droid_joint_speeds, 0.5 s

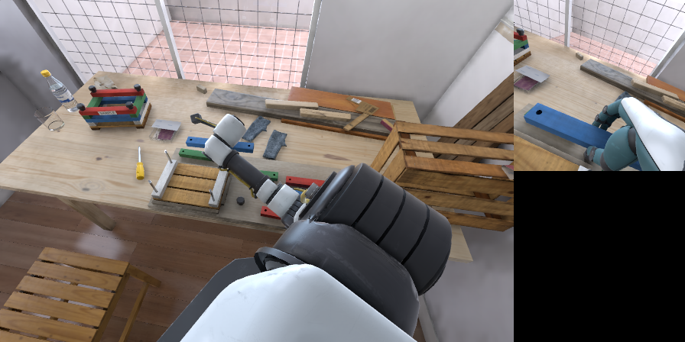R joints 9 22 94 -3 -69 71, 507 -419 177, 30 17 -94, 49 -87 0, 26, tips 15 26 124, 25 66 125, 7 67 125, -10 42 56, -22 41 51. Torso joints 450. Base. Head -51 54. Camera 37 -62 793, 37 -45 -81, -77 -64 0

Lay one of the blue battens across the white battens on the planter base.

[0.37, -0.47, -0.39, -0.44, 0.04, -0.06, 0.89, 0.000, 0.000, 0.000, 0.000, 0.000, 0.000, 0.000, 0.000, 0.000, 0.000, 0.000, 0.000, 0.000, 0.000, 0.000, 0.000, 0.000, 0.000, 0.000, 0.00, 0.00]
